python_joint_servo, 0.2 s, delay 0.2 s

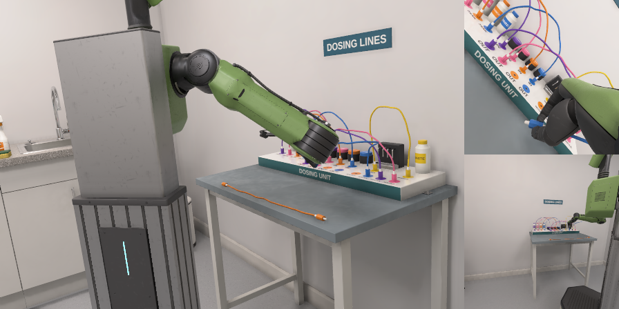R joints -18 55 135 -92 60, 381 -411 914, 5 -34 -94, 81 -54 24, 3, tips 16 34 124, 16 58 125, 7 45 64, -10 43 57. Torso joints 697. Base. Camera -926 -542 1220, 93 30 -19, 29 -95 -9
arm.servo_j([-0.310, 0.958, 2.361, -1.605, 1.054])
arm.gripper.move(0.003)
arm.move_thumb(0.016, 0.034, 0.124)
arm.move_index(0.016, 0.058, 0.125)
arm.move_middle(0.007, 0.045, 0.064)
arm.move_ring(-0.010, 0.043, 0.057)
torso.move(0.697)
base.move(0.000, 0.000, 0.000)

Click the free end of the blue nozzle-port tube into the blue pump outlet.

arm.servo_j([-0.302, 0.947, 2.359, -1.610, 1.041])
arm.gripper.move(0.000)
arm.move_thumb(0.017, 0.041, 0.122)
arm.move_index(0.017, 0.051, 0.122)
arm.move_middle(0.006, 0.045, 0.063)
arm.move_ring(-0.010, 0.042, 0.056)
base.move(0.000, 0.000, 0.001)
